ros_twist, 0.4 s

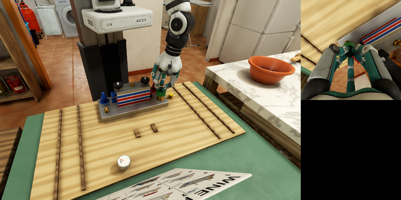R 505 10 114, -12 -15 -98, -99 14 10, 22, tips 0 -19 147, 18 -6 146, 11 15 146, -11 15 147, -18 -6 147. Base. Camera 914 -370 481, -61 48 -63, 60 80 3

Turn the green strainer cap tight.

twist: {linear: {x: 0.001, y: 0.000, z: -0.018}, angular: {x: 0.06, y: 0.08, z: 0.38}}
gripper: {position: 0.022}
thumb: {thumb_x: 0.000, thumb_y: 0.000, thumb_z: 0.000}
index: {index_x: 0.000, index_y: 0.000, index_z: 0.000}
middle: {middle_x: 0.000, middle_y: 0.000, middle_z: 0.000}
ring: {ring_x: 0.000, ring_y: 0.000, ring_z: 0.000}
little: {little_x: 0.000, little_y: 0.000, little_z: 0.000}
cmd_vel: {linear: {x: 0.000, y: 0.000}, angular: {z: 0.000}}
